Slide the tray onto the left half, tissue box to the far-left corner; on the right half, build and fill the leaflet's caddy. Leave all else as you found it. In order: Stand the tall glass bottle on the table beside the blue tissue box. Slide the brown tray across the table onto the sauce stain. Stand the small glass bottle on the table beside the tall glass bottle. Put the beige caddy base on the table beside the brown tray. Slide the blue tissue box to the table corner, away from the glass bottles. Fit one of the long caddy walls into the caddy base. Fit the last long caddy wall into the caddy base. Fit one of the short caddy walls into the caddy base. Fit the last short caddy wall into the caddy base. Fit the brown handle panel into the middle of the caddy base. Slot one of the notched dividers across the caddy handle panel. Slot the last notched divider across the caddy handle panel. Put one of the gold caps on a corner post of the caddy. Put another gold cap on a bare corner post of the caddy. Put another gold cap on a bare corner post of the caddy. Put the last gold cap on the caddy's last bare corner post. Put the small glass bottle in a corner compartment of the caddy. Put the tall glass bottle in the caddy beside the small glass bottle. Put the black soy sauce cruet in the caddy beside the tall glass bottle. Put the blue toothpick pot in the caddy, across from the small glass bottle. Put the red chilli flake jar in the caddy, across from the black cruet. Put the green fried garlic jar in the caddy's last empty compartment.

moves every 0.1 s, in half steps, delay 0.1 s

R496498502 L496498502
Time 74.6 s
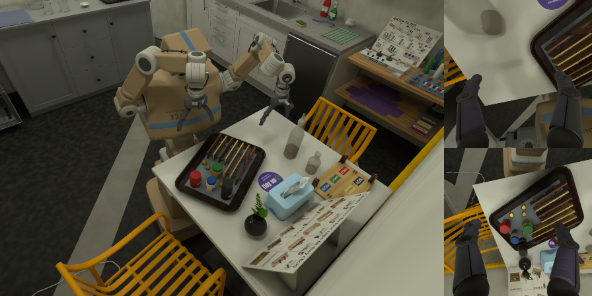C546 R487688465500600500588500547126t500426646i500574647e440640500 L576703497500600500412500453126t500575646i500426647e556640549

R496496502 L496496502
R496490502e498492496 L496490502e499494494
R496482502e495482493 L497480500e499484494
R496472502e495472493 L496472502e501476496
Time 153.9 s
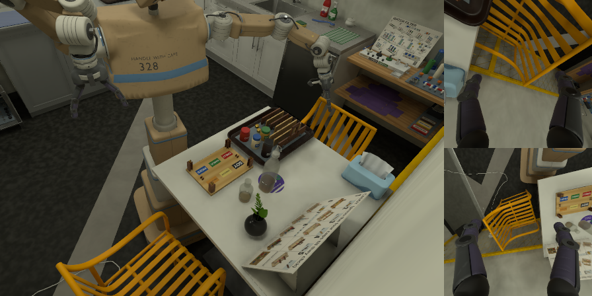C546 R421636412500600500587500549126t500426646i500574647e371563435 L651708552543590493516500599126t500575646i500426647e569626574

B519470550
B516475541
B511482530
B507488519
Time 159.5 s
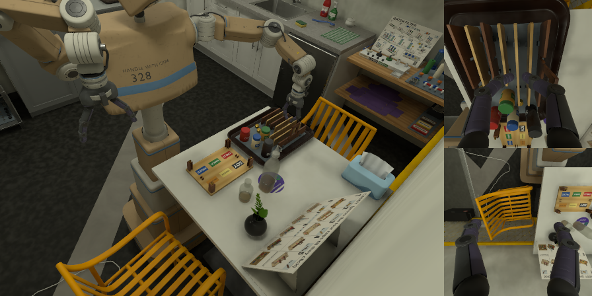C546 R431636395500600500578500563126t500426646i500574647e376563414 L603725523499600500566501425013t500515646i500486647e563628549

hold
hold
hold
L497506503503500501500
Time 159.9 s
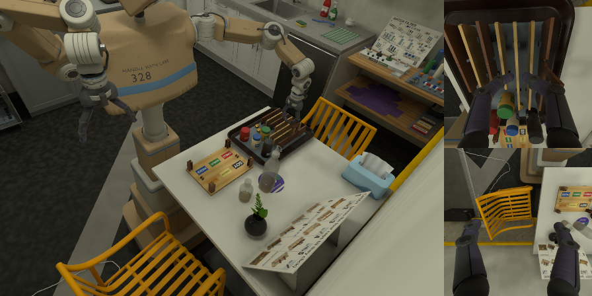C546 R431636395500600500578500563126t500426646i500574647e376563414 L603726522500600500566500425013t500515646i500486647e563629549

L498518505
L497526503503500503500
L499528503
L496524502
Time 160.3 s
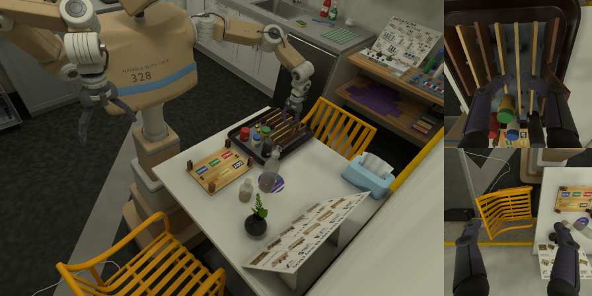C546 R431636395500600500578500563126t500426646i500574647e376563414 L603731523498600502566503425013t500515646i500486647e562633544

L496518502
L496508502
hold
hold
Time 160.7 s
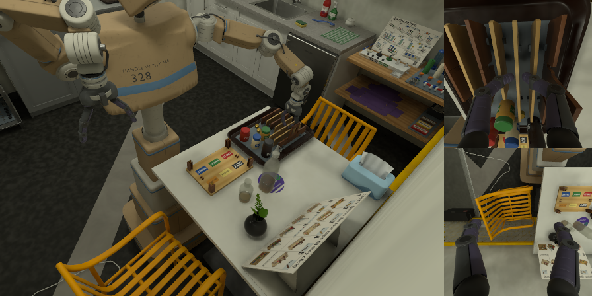C546 R431636395500600500578500563126t500426646i500574647e376563414 L603735523498600502566503425013t500515646i500486647e562635543

hold
Lt500495500i500505500
hold
Lt500495500i500505500
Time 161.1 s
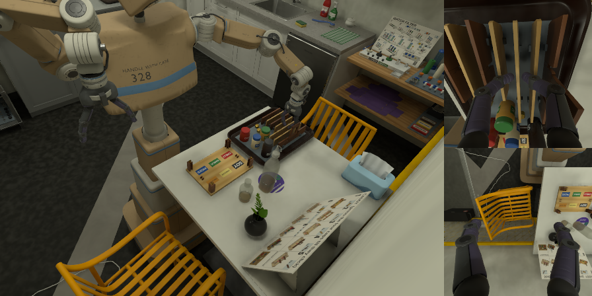C546 R431636395500600500578500563126t500426646i500574647e376563414 L603735523498600502566503425009t500513646i500487647e562635543

Lt500495500i500505500
Lt500499500i500501500
Lt500490495i500515493
Lt500481489i500529482
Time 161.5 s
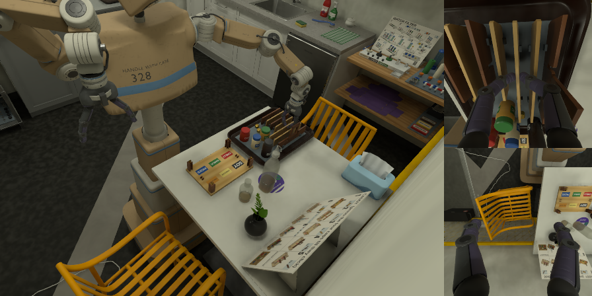C546 R431636395500600500578500563126t500426646i500574647e376563414 L603734523498600502566503425003t500510647i500490647e562635543

Lt500474484i500538474
L496486500i500536475
L496468500i500537475
L492446497
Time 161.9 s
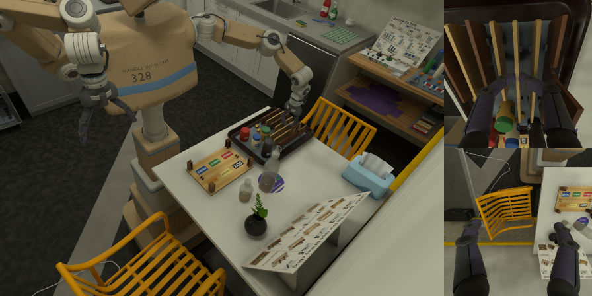C546 R431636395500600500578500563126t500426646i500574647e376563414 L603733523498600502566503425000t500507645i500492646e562633544

L488424492
L476414478
L457414459
L441424442
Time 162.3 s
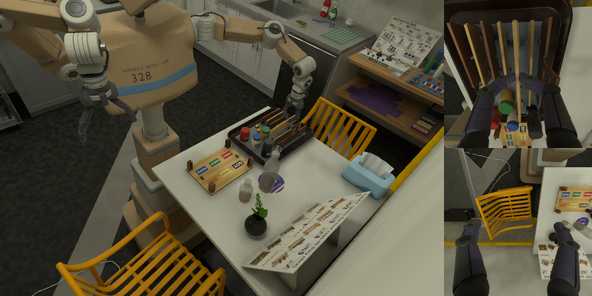C546 R431636395500600500578500563126t500426646i500574647e376563414 L600719520499600502566502425000t500507645i500492646e563624550

L431442429502498504500e501464476
L425460419e503468460
L422476418502500504500e500478448
L419484415e498480442
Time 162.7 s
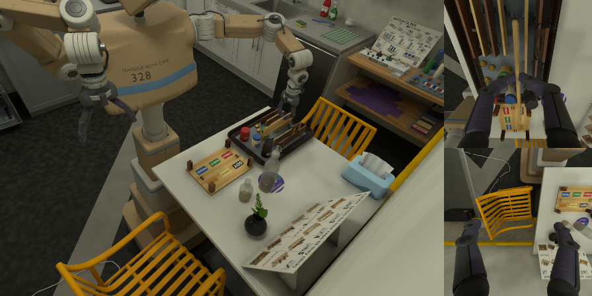C546 R431636395500600500578500563126t500426646i500574647e376563413 L587708505498600502567503425000t500507645i500492646e563617545

L420490418e495488437
L423492419e492494430
L420494416502500504500e488500420
L420496416e483490418
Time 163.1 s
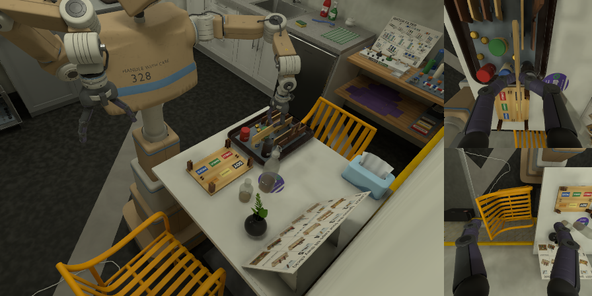C546 R431636395500600500578500563126t500426646i500574647e376563414 L571707488497600503566504425000t500507645i500492646e562616531

L422496418499500503500e477488419
L422494418e472496416
L423498419499500503500
L423502419
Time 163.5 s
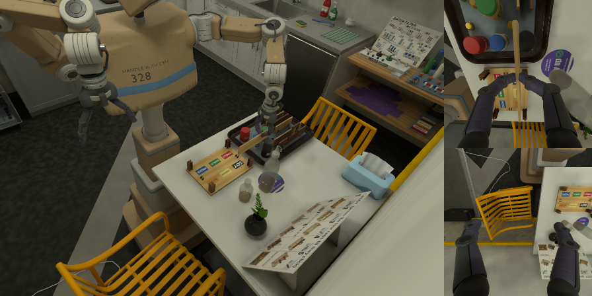C546 R431636395500600500578500563126t500426646i500574647e376563414 L555707470496600503566505425000t500507645i500492646e556614515

L422504418
L423510419
L430516425501500502500
L443526441
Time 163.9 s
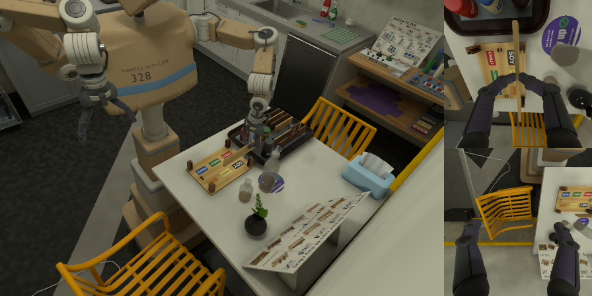C546 R431636395500600500578500563126t500426646i500574647e376563414 L540709453495600504566506425000t500507645i500492646e546618498

L460534460
L478536479
L493534494
L499522503
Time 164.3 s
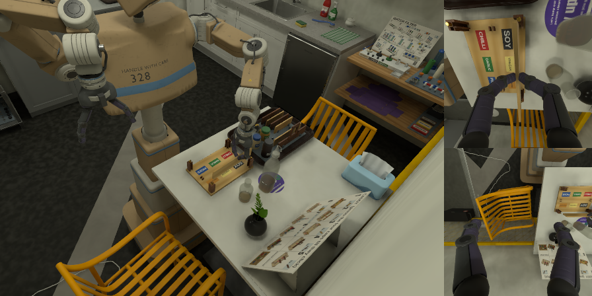C546 R430636395501600500578500563126t500426646i500574647e376563414 L533716445494600505566507425000t500507645i500492646e540624491

L500510504
hold
hold
L499496503498500501500
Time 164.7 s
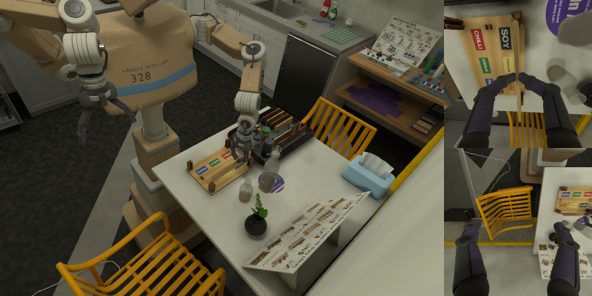C546 R430636395501600500578500563126t500426646i500574647e376563414 L533719445494600504566507425000t500507645i500492646e540625491

hold
hold
L503502507497500499500
L505506511
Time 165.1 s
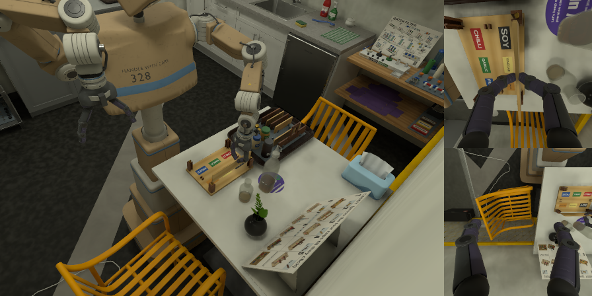C546 R430636395501600500578500563126t500426646i500574647e376563414 L533719445494600503566506425000t500507645i500492646e540625491

hold
L500500506
hold
hold
hold
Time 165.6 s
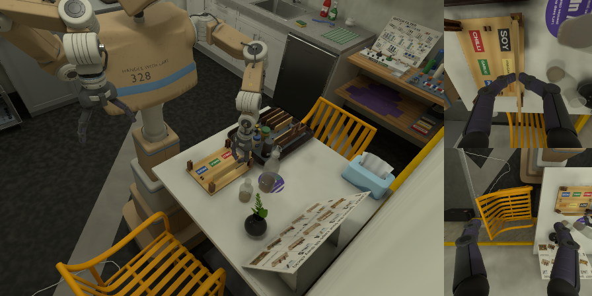C546 R430636395501600500578500563126t500426646i500574647e376563414 L534720446494600503566506425000t500507645i500492646e541625492

hold
L500498504
L502500506
hold
L500498506
hold
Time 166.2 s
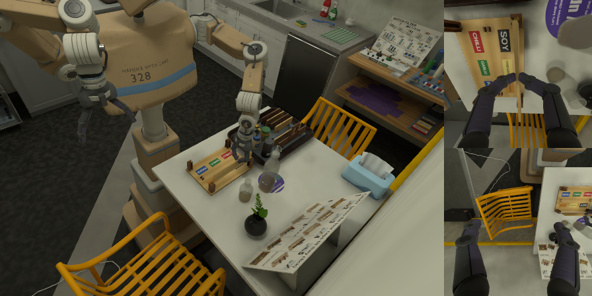C546 R431636395501600500578500563126t500426646i500574647e376563414 L534720446494600503566506425000t500507645i500492646e541625493

hold
L499496503
hold
L499504503
L499510503
L497514503
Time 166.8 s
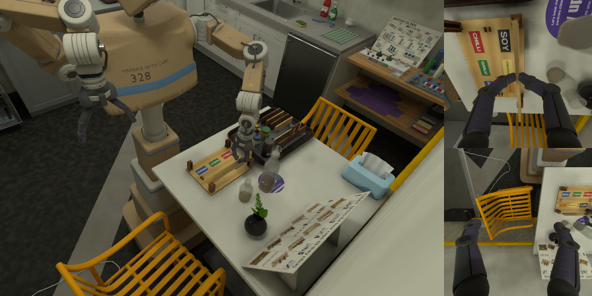C546 R430636395501600500578500563126t500426646i500574647e376563414 L534721446494600503566506425000t500507645i500492646e541626492

L497514503
L500512504
L500508504499500498500
hold
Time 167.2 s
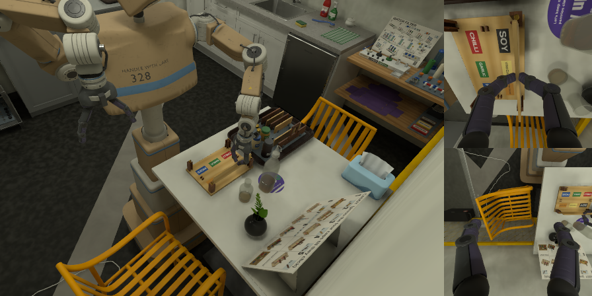C546 R430636395501600500578500563126t500426646i500574647e376563414 L534724446494600503566506425000t500507645i500492646e541628492

hold
hold
L499512503
L499528503
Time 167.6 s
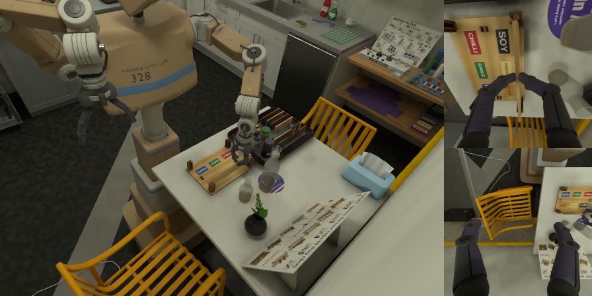C546 R430636395501600500578500563126t500426646i500574647e376563414 L534726446495600502566505425000t500507645i500492646e540629492

L500538504
L499534503
L499528503
L499520503
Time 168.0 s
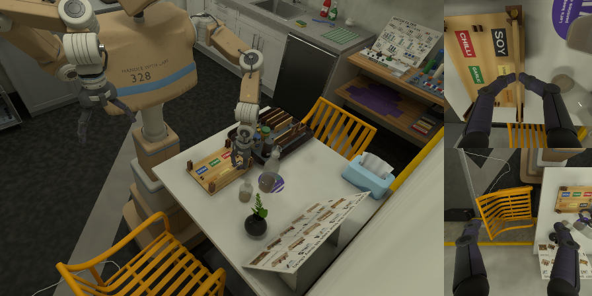C546 R431636395501600500578500563126t500426646i500574647e376563414 L534733446495600503566505425000t500507645i500492646e538634491

hold
L500502504
hold
hold
Lt500482490i500529482
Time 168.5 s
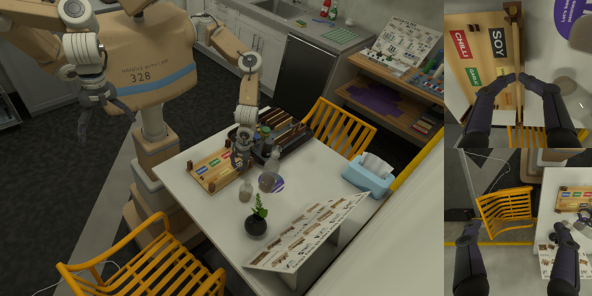C546 R430636395501600500578500563126t500426646i500574647e376563414 L534735446495600502566505425000t500507645i500492646e538635490

Lt500494497i500511495
Lt500501500i500499500
Lt500503500i500497500
Lt500504500i500496500
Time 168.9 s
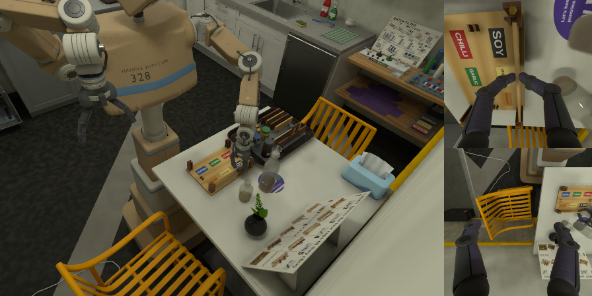C546 R430636395501600500578500563126t500426646i500574647e376563414 L534735446495600502566505425003t500510645i500489646e538635490

hold
hold
Lt500502500
L497492503i500499500
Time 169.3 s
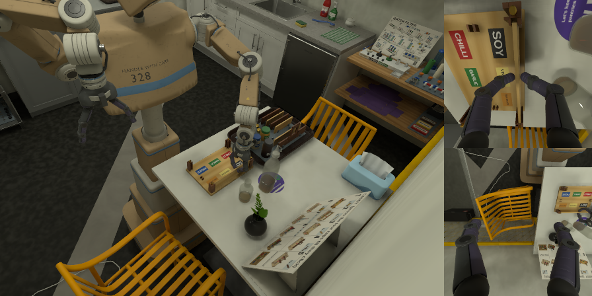C546 R430636395501600500578500563126t500426646i500574647e376563414 L534735446495600502566505425009t500513645i500487646e538635490

L499476503t500502501
L500458504
L506446510
L515444520
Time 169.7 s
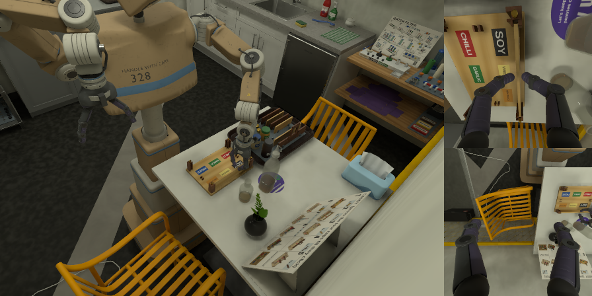C546 R430636395501600500578500563126t500426646i500574647e376563414 L534728446495600502566505425012t500515646i500486646e540631492

L537448541
L558456560500500500500e548462554
L575464577
L580472582500500500500
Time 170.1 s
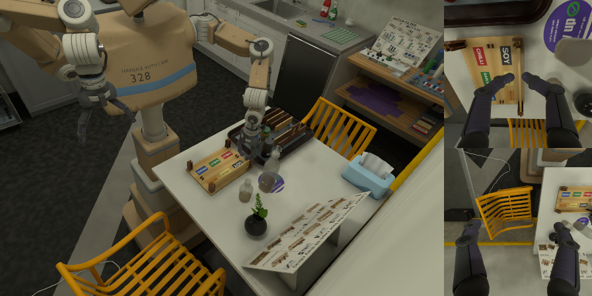C546 R430636395501600500578500563126t500426646i500574647e376563414 L545719456496600501566504425012t500515646i500486646e550623503

L581478585499500498500
L580482584
L580486582
L581488581501500497500
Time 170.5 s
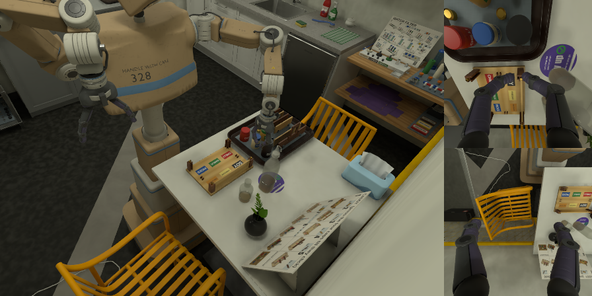C546 R431636395501600500578500563126t500426646i500574647e376563414 L562716473496600501566503425012t500515646i500486646e559620520

L579490580
L580490584
L580490584499500498500e508492551
L580490582e506500545
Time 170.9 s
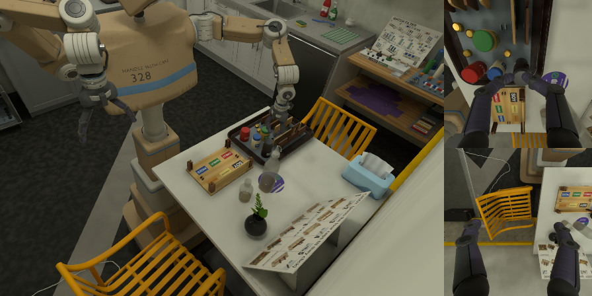C546 R431636395501600500578500563126t500426646i500574647e376563414 L579714490497600501566502425012t500515646i500486646e562618534

L579490580498500496500e505506543
L580490582
L581490581500500496500
L579494580
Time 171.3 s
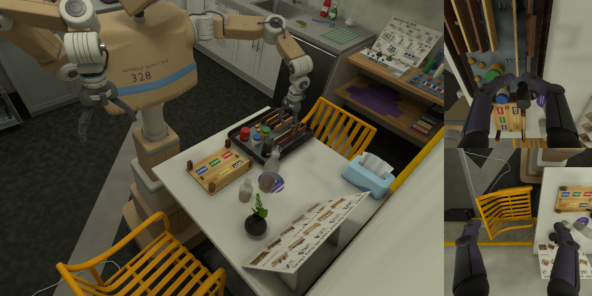C546 R431636395500600500578500563126t500426646i500574647e376563414 L597713507499600500566501425012t500515646i500486646e563619542

L569502573
L560516562e501538476
Re506500500 L541538541e498554468
L524556527500500496500e494564466
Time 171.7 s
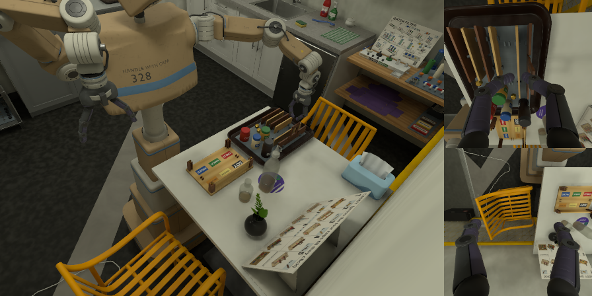C546 R431636395500600500578500563126t500426646i500574647e376564414 L610717519499600500566501425012t500515646i500486646e563626539

L509552511e493548473
L498540505
L496518502
hold
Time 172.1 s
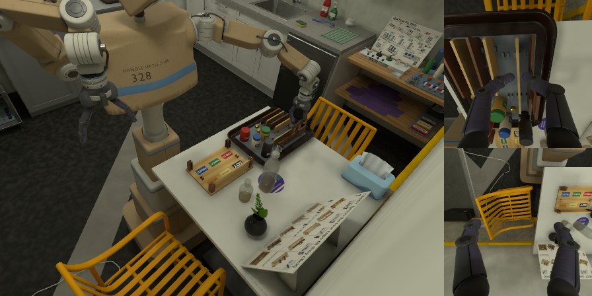C546 R431636395500600500578500563126t500426646i500574647e376563414 L611726521500600500566500425012t500515646i500486646e562632536

hold
hold
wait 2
L490494498
hold
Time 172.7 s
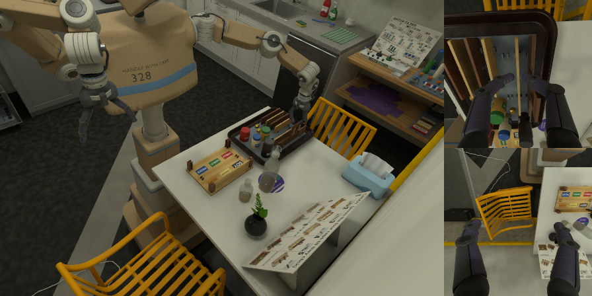C546 R431636395500600500578500563126t500426646i500574647e376563414 L612726521501600500566500425012t500515646i500486646e562632536

L491494499
hold
hold
L494498500
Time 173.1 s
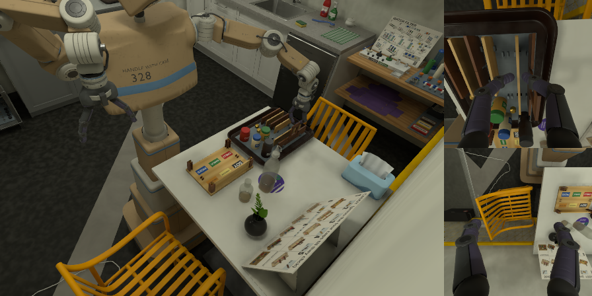C546 R431636395500600500578500563126t500426646i500574647e376563414 L611726520501600500566500425012t500515646i500486646e562632537

L494508502502498504500
L496518500504500505500
L497526497
L495528498503500501500
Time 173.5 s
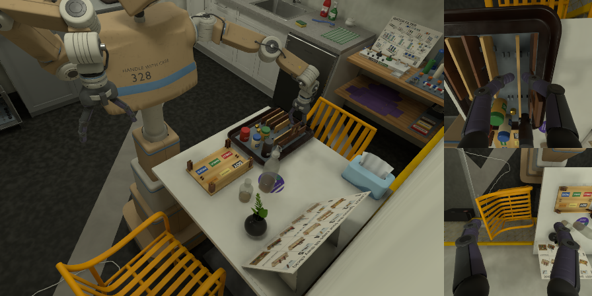C546 R431636395500600500578500563126t500426646i500574647e376563414 L611730520498600502566502425012t500515646i500486646e560638529

L493526503
L493518503
L494508502
hold
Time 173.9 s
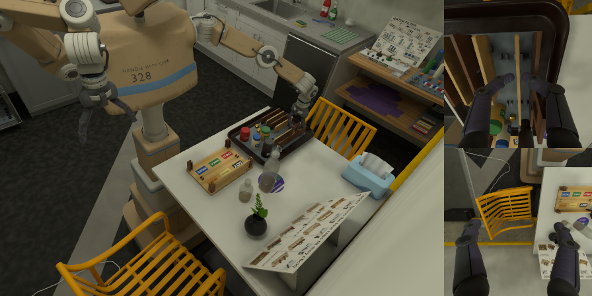C546 R431636395500600500578500563126t500426646i500574647e376563414 L611735520497600502566503425012t500515646i500486646e558643527

hold
hold
Lt500495500i500504501
hold
Lt500495500i500504500
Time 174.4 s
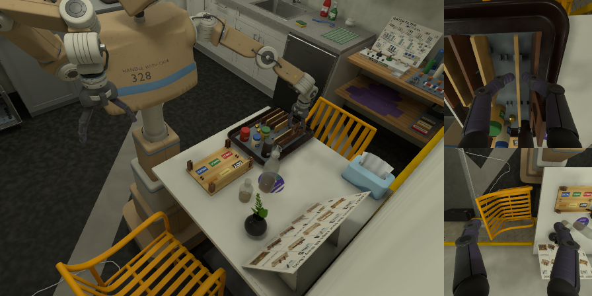C546 R431636395500600500578500563126t500426646i500574647e376563414 L611735520498600502567503425008t500512646i500487647e558644527

Lt500495500i500506500
Lt500499500i500503500
Lt500490495i500515493
Lt500481489i500529482
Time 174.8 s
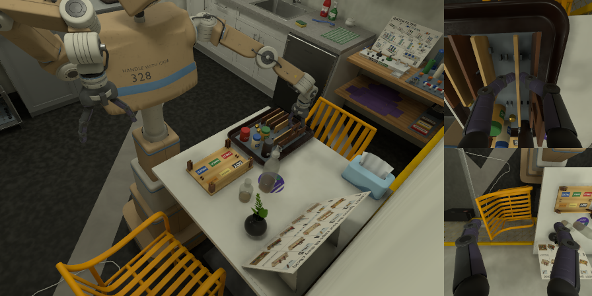C546 R431636395500600500578500563126t500426646i500574647e376563414 L611735520498600502567503425003t500510647i500490648e558643527

Lt500474483i500538473
L494486500t500475484
L494468500t500475485
L492444501
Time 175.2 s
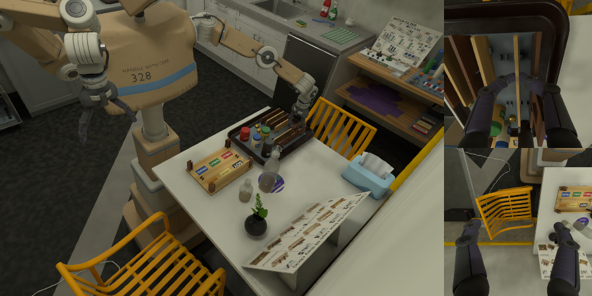C546 R431636395500600500578500563126t500426646i500574647e376563414 L611734520498600502567503426000t500507645i500492646e558641527

L486422502
L470416502
L452418500
L431434496
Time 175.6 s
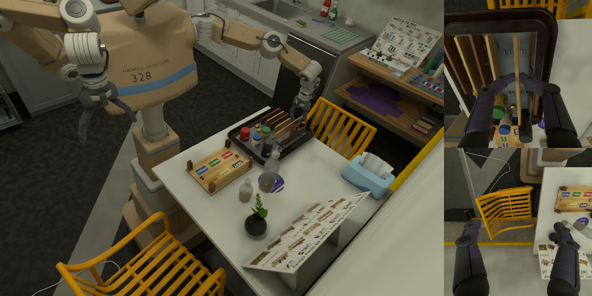C546 R431636395500600500578500563126t500426646i500574647e376563414 L608719520499600502567502426000t500507645i500491646e563626542

L413460493
L397478487500500504500e496484562
L386488482e496488547
L382492478e493488531
